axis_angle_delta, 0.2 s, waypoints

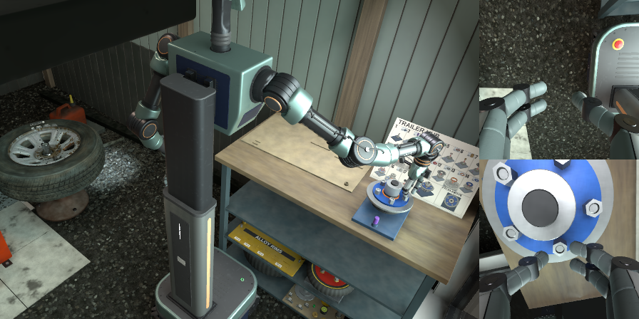R 449 -658 1004, 0 0 -100, 98 -18 0, 24, tips 0 -21 145, 12 20 147, -12 20 147. L 104 329 660, -2 12 -99, -8 -99 -12, 30, tips 0 24 145, 12 -23 147, -12 -23 147. Base. Camera -906 -781 2028, 64 45 -62, 61 -79 6

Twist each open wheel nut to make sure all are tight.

right position: -0.1 -0.1 -1.1; rotation: 0.07 0.07 -0.99 0.8; gripper: 2.5; thumb: 0.0 0.0 0.0; index: 0.0 0.0 0.0; middle: 0.0 0.0 0.0
left position: 0.0 0.0 0.0; rotation: -0.78 -0.62 0.00 0.1; gripper: 3.0; thumb: 0.0 0.0 0.0; index: 0.0 0.0 0.0; middle: 0.0 0.0 0.0
base: 0.0 0.0 0.0
